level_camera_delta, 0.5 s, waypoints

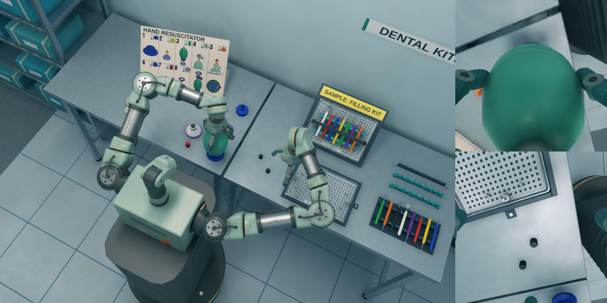R 306 1504 725, 0 100 1, -96 0 -27, 142, tips 0 -81 147, 70 40 146, -70 40 146. L 5 1517 867, 0 100 0, -31 0 -95, 99, tips 0 59 146, 48 -28 146, -51 -28 146. Base. Camera 1673, 3 89 46, 100 -4 0

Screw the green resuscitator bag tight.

R500500500500499499462t500517500i478488500m521488500 L499502501500498500510t500506500i504496500m494498500 B500500500
